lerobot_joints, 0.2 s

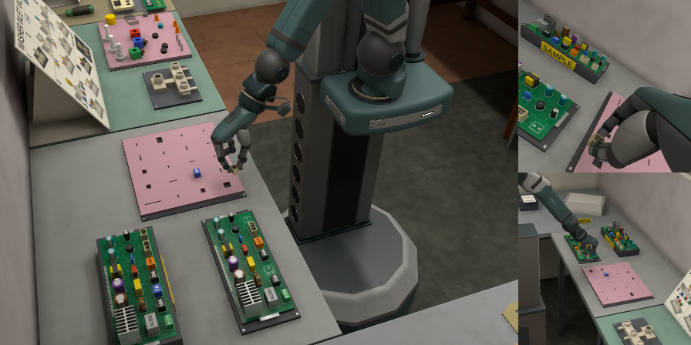R joints 76 7 135 0 20, 195 -425 93, 20 2 -98, -2 -100 -3, 1, tips 15 36 124, 16 58 125, 7 45 63. Torso joints 541. Base. Camera 1086 -682 909, -70 25 -67, 34 94 0
{"j1.pos": 75.7, "j2.pos": 7.4, "j3.pos": 135.3, "j4.pos": 0.3, "j5.pos": 19.8, "grip.pos": 1, "thumb_x.pos": 15.3, "thumb_y.pos": 35.5, "thumb_z.pos": 124.1, "index_x.pos": 16.2, "index_y.pos": 57.8, "index_z.pos": 125.0, "middle_x.pos": 6.5, "middle_y.pos": 45.0, "middle_z.pos": 63.1, "t1.pos": 540.8, "forward.pos": 0.0, "left.pos": 0.0, "turn_left.pos": 0.0}

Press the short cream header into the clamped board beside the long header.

{"j1.pos": 75.8, "j2.pos": 7.3, "j3.pos": 135.3, "j4.pos": 0.2, "j5.pos": 19.8, "grip.pos": 0, "thumb_x.pos": 16.9, "thumb_y.pos": 45.7, "thumb_z.pos": 120.2, "index_x.pos": 17.7, "index_y.pos": 47.5, "index_z.pos": 121.3, "middle_x.pos": 6.5, "middle_y.pos": 45.1, "middle_z.pos": 63.0, "t1.pos": 540.8, "forward.pos": 50.7, "left.pos": 0.1, "turn_left.pos": 0.2}
